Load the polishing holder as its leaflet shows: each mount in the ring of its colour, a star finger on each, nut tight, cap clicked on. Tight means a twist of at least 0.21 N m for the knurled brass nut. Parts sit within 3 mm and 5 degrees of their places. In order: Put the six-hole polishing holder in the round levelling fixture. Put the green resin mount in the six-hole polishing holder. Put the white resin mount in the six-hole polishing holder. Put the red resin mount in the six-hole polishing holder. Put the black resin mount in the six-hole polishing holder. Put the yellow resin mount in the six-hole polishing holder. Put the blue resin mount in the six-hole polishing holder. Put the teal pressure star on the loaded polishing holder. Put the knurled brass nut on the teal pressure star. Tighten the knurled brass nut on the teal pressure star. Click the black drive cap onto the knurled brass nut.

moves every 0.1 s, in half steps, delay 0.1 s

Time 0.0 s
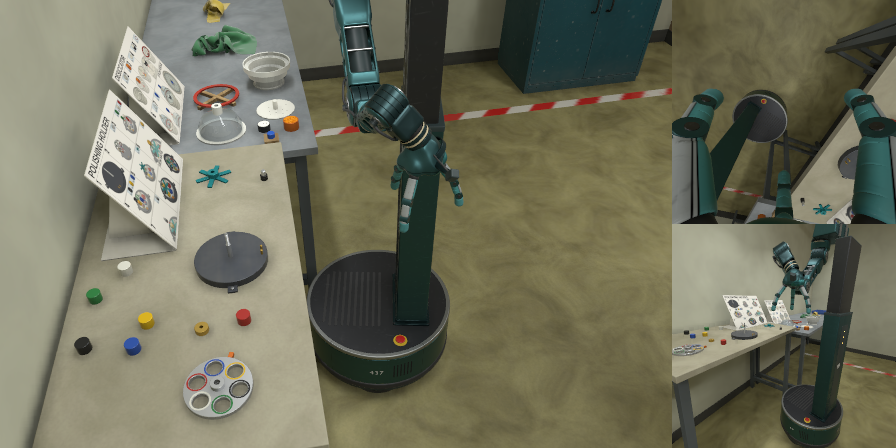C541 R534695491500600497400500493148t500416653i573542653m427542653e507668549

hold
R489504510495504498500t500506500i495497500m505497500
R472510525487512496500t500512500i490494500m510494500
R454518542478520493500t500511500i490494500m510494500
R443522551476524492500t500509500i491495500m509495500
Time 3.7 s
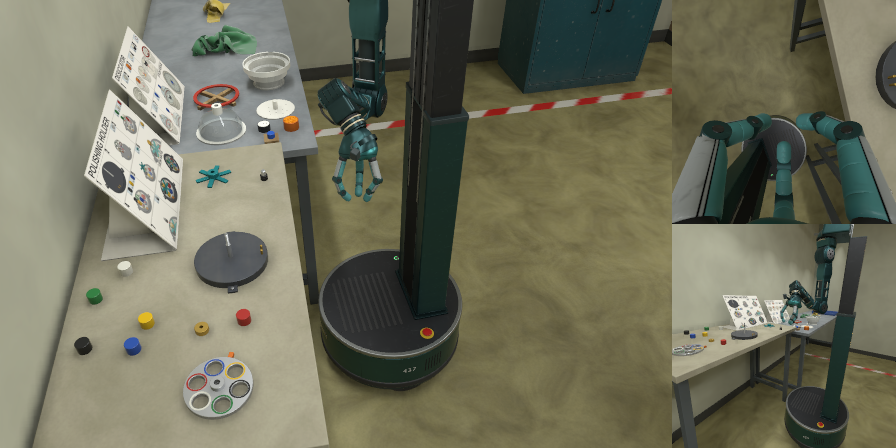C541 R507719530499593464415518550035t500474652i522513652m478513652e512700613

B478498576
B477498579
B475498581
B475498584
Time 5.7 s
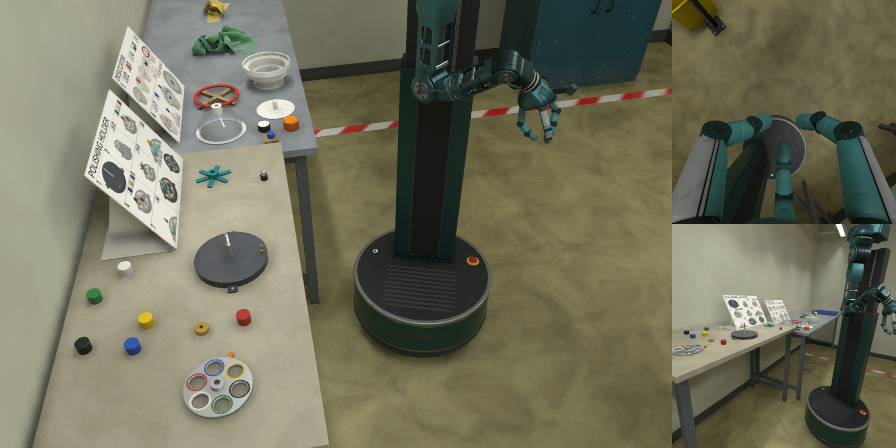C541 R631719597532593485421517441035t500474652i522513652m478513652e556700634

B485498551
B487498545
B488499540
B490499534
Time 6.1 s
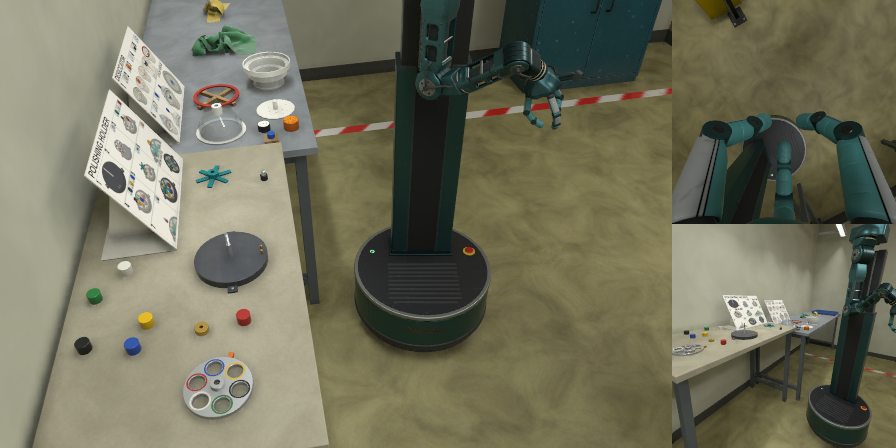C541 R637719611534593489429517432035t500474652i522513652m478513652e558700638

B492499527
R499500498 B495499521
B496499515
R498500496
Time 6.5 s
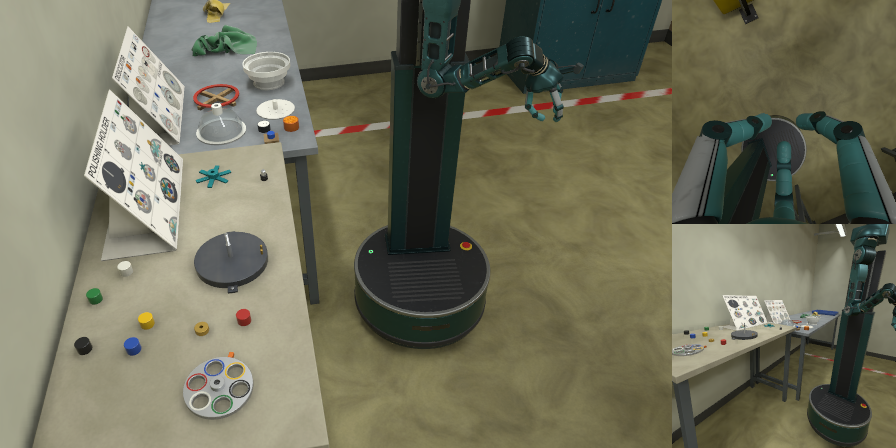C541 R640719620535593491434518427035t500474652i522513652m478513652e559700641

B502499501
B508499495
B516499490
B523499486
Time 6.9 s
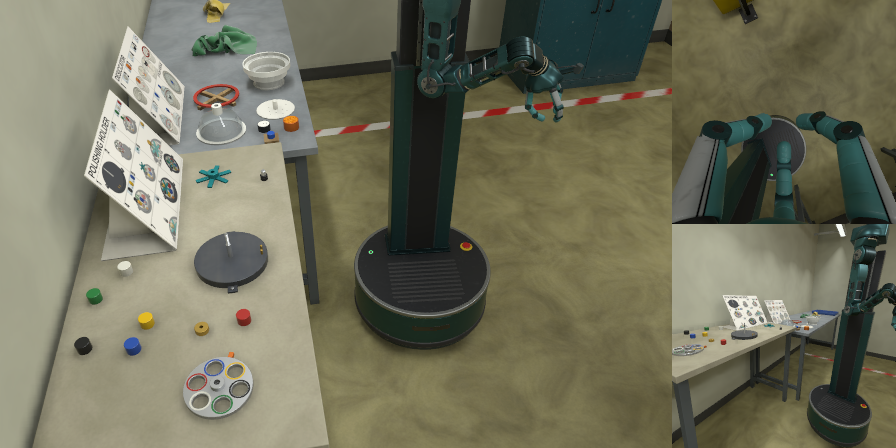C541 R640719617534593491433517428035t500474652i522513652m478513652e559700640

B531499482
B538499478
B544499472
B550498467
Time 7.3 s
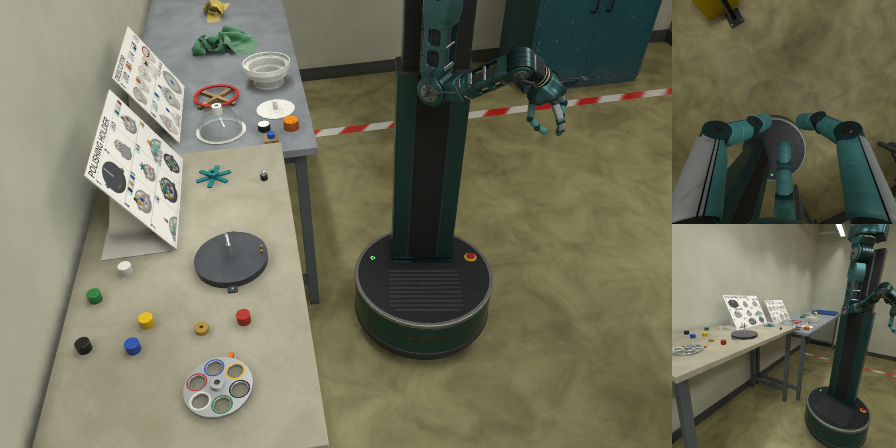C541 R637719598534593488428517433035t500474652i522513652m478513652e558700629

B556498461
B561498457
B564498453
B568497448
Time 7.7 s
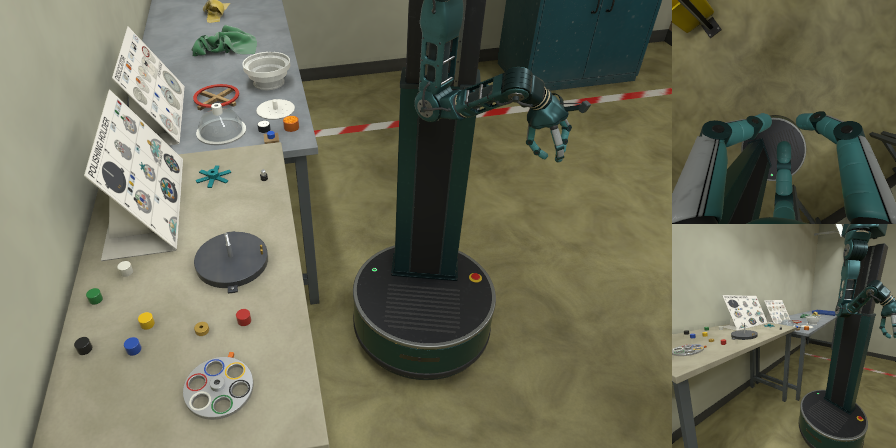C541 R627719560531593483419517444035t500474652i522513652m478513652e553700601

B571497446
B574497444
B575497442
B576497439
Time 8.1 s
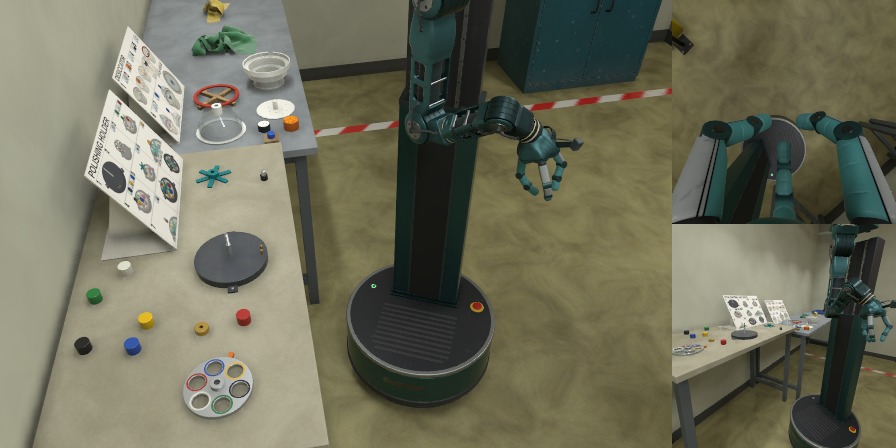C541 R612719526529593479412518457035t500474652i522513652m478513652e546700580

B576496439
B575496439
B573497441
B571497444
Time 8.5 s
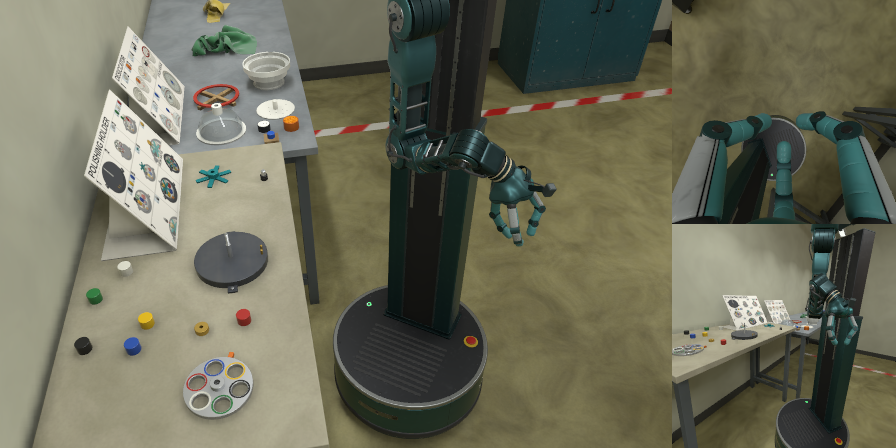C541 R587719487525593475405518473035t500474652i522513652m478513652e532700552

B568497444
B564497446
B560497451
B555498456
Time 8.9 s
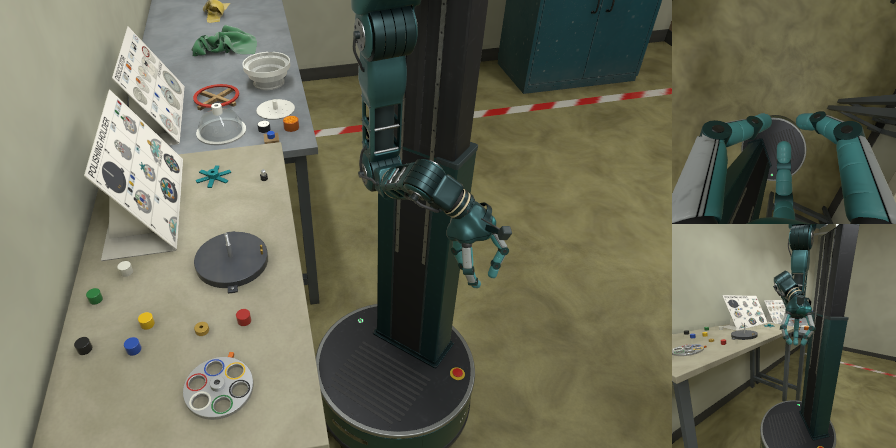C541 R557719455520593471402518489035t500474652i522513652m478513652e511700525

B549498461
B543499466
B536499470
B529499476
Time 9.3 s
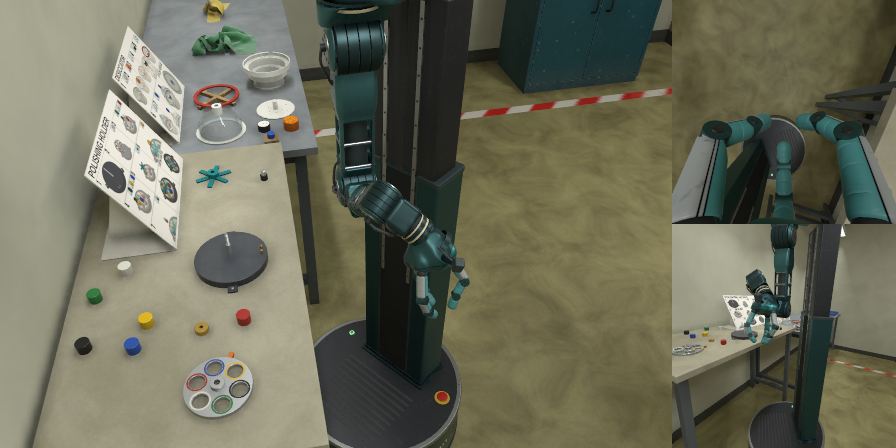C541 R536719438517593469402518499035t500474652i522513652m478513652e498700513

B522499481
B514500489
B507500495
hold
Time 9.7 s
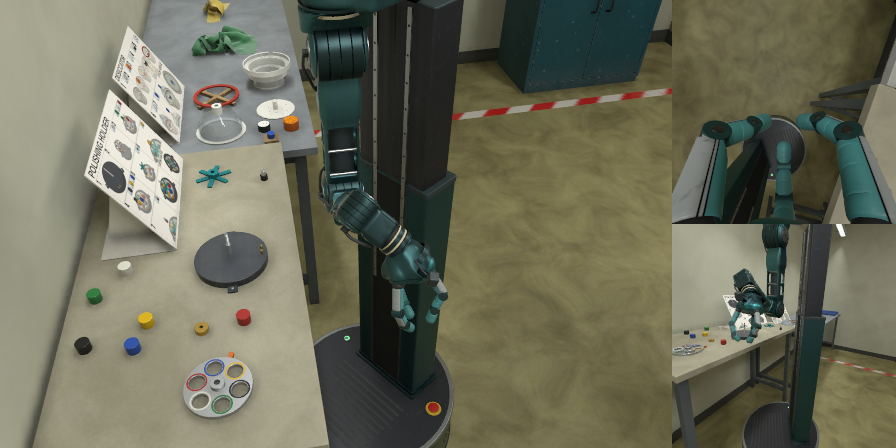C541 R528719433516593468402518503035t500474652i522513652m478513652e493700509

hold
hold
R500500500
hold
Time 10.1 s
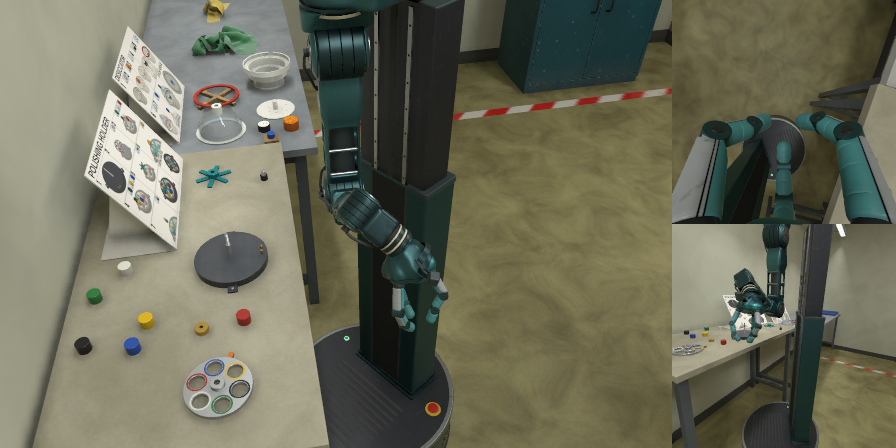C541 R529719433516593468402518503035t500474652i522513652m478513652e493700509

hold
hold
hold
R477504498501508497500
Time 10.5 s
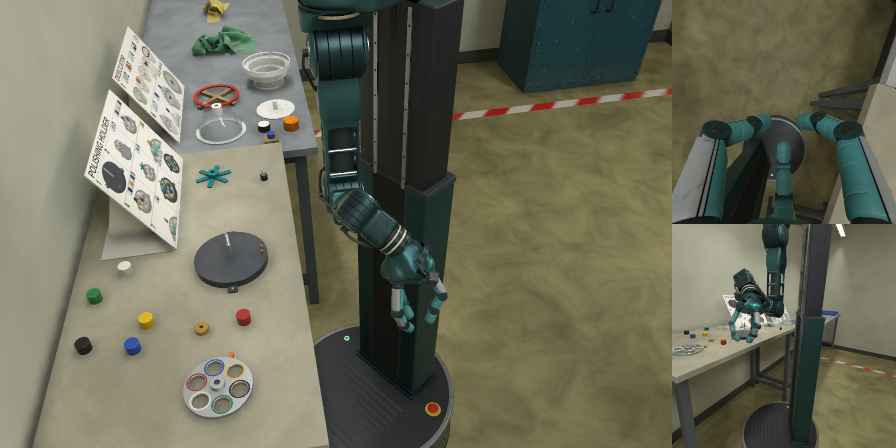C541 R528719433516593468402518503035t500474652i522513652m478513652e493700509

R451510496503516496500
R423518494503524496500
R406524492502530499500
R398526489501536502500
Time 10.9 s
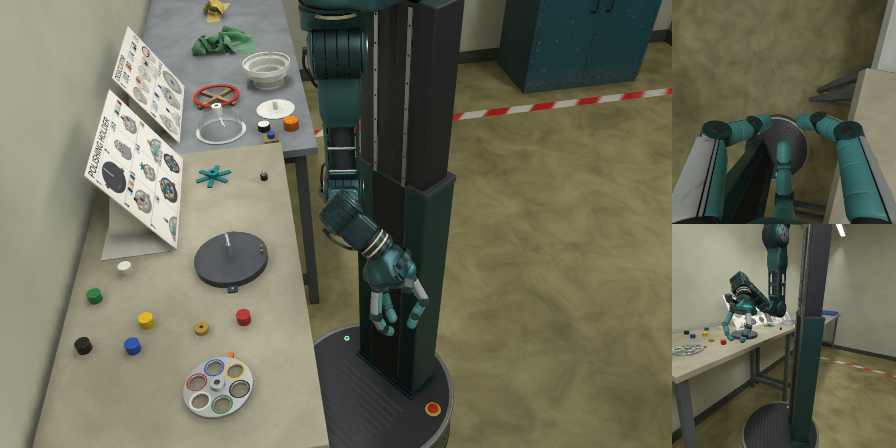C541 R514722431513594467404520519035t500474652i522513652m478513652e494700513

R398526489499536507500
R400526488499536507500
R400526488499536507500
R395528488499538507500
